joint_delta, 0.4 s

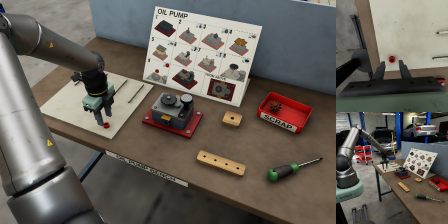R joints -63 46 -40 106 42 43 90, 463 278 53, 0 0 -100, 100 0 0, 38. Torso joints 587. Camera -47 -217 741, 64 31 -70, 43 -90 -1

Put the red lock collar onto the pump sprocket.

R507511511500509488493500
